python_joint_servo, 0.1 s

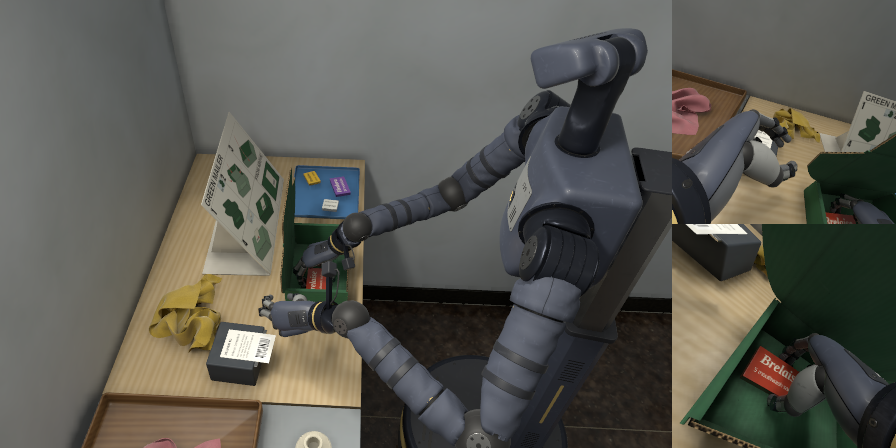R joints 29 7 -48 83 5 -67 37, 563 4 824, 0 1 -100, 98 20 0, 56, tips 15 11 124, 24 82 125, 7 82 126, -10 43 56, -22 42 51. L joints 12 43 -21 113 26 -44 89, 584 212 996, 42 -69 -59, -85 -52 0, 30, tips 15 -25 124, 23 -69 125, 7 -69 125, -10 -41 66, -21 -39 59. Torso joints 776. Base. Camera 296 906 1949, 17 -70 -69, -97 -24 1
right.servo_j([0.508, 0.120, -0.830, 1.440, 0.079, -1.175, 0.653])
right.gripper.move(0.056)
right.move_thumb(0.015, 0.011, 0.124)
right.move_index(0.024, 0.082, 0.125)
right.move_middle(0.007, 0.082, 0.126)
right.move_ring(-0.010, 0.043, 0.056)
right.move_little(-0.022, 0.042, 0.051)
left.servo_j([0.214, 0.757, -0.372, 1.966, 0.452, -0.769, 1.551])
left.gripper.move(0.030)
left.move_thumb(0.015, -0.025, 0.124)
left.move_index(0.023, -0.069, 0.125)
left.move_middle(0.007, -0.069, 0.125)
left.move_ring(-0.010, -0.041, 0.066)
left.move_little(-0.021, -0.039, 0.059)
torso.move(0.776)
base.move(0.000, 0.000, 0.000)

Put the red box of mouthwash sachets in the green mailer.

right.servo_j([0.526, 0.125, -0.816, 1.501, 0.098, -1.246, 0.641])
right.gripper.move(0.067)
right.move_thumb(0.015, 0.006, 0.124)
right.move_index(0.024, 0.088, 0.125)
right.move_middle(0.007, 0.088, 0.126)
right.move_ring(-0.010, 0.041, 0.062)
right.move_little(-0.022, 0.041, 0.054)
left.move_index(0.024, -0.069, 0.125)
